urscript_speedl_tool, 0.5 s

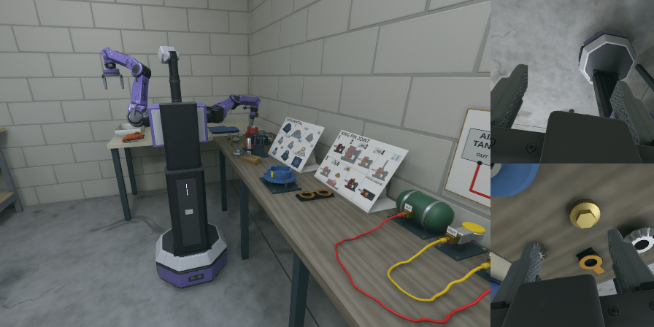R 45 419 2190, -22 97 3, -15 -1 -99, 76. L -909 72 1776, 0 100 0, 95 0 30, 94. Base. Camera 556, 0 34 94, 100 1 0

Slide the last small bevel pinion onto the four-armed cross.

speedl(in_tool([-0.079, -0.047, 0.019, 0.24, -0.37, 0.59]), a=5) # right
rq_move(49) # right
speedl(in_tool([0.000, 0.000, 0.000, 0.00, 0.00, 0.00]), a=5) # left
rq_move(0) # left
set_base([0.000, 0.000, 0.000])
